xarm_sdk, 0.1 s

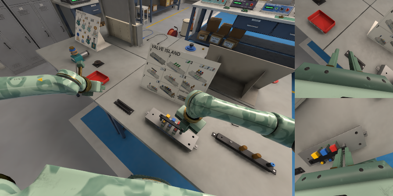R 374 -129 92, 0 0 -100, -65 -76 0, 9. L 502 320 177, 64 1 -77, 0 -100 -1, 30. Base. Camera 136 11 600, 61 9 -78, 15 -99 0
right.set_servo_cartesian([374.3, -129.1, 92.2, -179.9, -0.2, -40.8])
right.set_gripper_position(68)
left.set_servo_cartesian([501.6, 319.9, 176.9, -179.5, -40.1, -0.2])
left.set_gripper_position(235)
base.move(0.0, 0.0, 0.0)

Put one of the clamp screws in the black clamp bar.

right.set_servo_cartesian([374.7, -129.0, 89.8, -180.1, -0.1, -70.4])
right.set_gripper_position(3)
left.set_servo_cartesian([502.1, 320.1, 176.5, -179.5, -40.1, -0.1])
base.move(0.1, -0.1, 0.0)
